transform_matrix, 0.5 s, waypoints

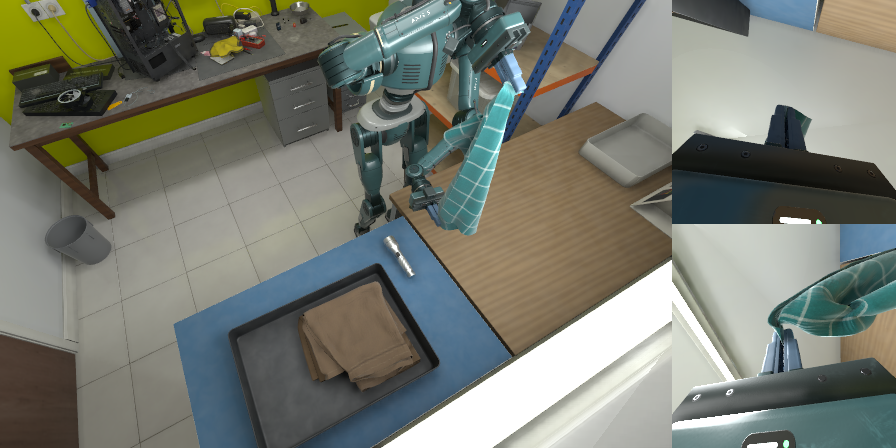R 545 -127 625, 88 0 -48, -48 0 -88, 3. L 539 -179 162, 98 -19 -1, 19 98 -1, 2. Base. Camera 908 -689 1021, -50 21 -84, 44 90 -4
right matrix: -0.003 -0.476 0.879 0.545 -1.000 -0.001 -0.003 -0.127 0.002 -0.879 -0.476 0.625; gripper: 0.003
left matrix: -0.007 0.187 0.982 0.539 -0.009 0.982 -0.187 -0.179 -1.000 -0.010 -0.005 0.162; gripper: 0.002
base: 0.000 0.000 0.000

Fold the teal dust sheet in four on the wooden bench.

right matrix: -0.003 -0.485 0.875 0.538 -1.000 -0.004 -0.006 -0.137 0.006 -0.875 -0.485 0.618; gripper: 0.002
left matrix: -0.048 0.465 0.884 0.532 0.025 0.886 -0.464 -0.110 -0.999 0.000 -0.054 0.178; gripper: 0.000
